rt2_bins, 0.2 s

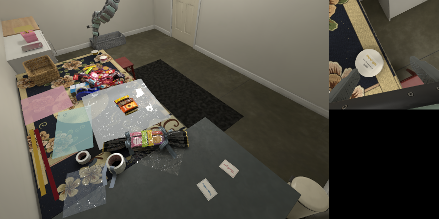R 357 -232 109, 35 -8 -93, -23 -97 0, 110. Base. Camera 838 1864 976, -41 -55 -73, -80 60 0

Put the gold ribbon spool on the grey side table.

0 129 128 124 128 128 129 0 128 128 128
